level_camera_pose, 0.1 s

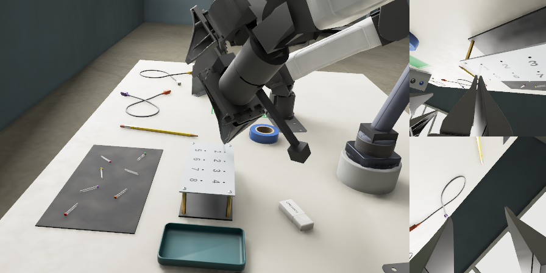R -14 229 838, -83 51 -22, -17 -61 -78, 75. L 51 274 566, -31 76 58, -80 12 -59, 3. Camera 350, 2 43 90, 100 -5 0
R496557460417551478483439422075 L513569392469576558420512441003

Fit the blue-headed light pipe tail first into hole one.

L513569391464569563419511442000
